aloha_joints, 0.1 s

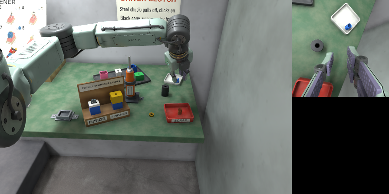R joints -35 89 84 100 -62 -91 59, 838 -101 858, 46 12 -88, 77 -55 32, 27. Torso joints 620. Base. Camera 131 -399 1290, 69 44 -58, 54 -84 1
[-0.609, 1.552, 1.462, 1.739, -1.088, -1.584, 1.027, 0.23, 0.620, 0.000, 0.000, 0.000]

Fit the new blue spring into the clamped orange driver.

[-0.571, 1.542, 1.433, 1.639, -1.113, -1.622, 0.945, 0.23, 0.620, 0.000, 0.000, 0.000]
